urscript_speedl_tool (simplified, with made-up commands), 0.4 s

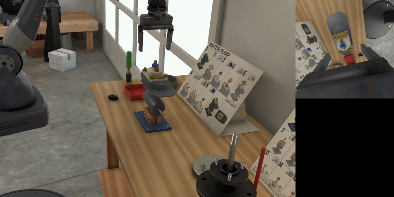R 42 376 1227, -1 100 0, -95 -1 -31, 99. Base. Camera 700, 2 43 90, 100 -4 0

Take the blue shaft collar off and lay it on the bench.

speedl(in_tool([-0.010, -0.017, 0.105, -0.01, -0.01, 0.01]), a=5)
rq_move(149)
set_base([0.000, 0.000, 0.000])
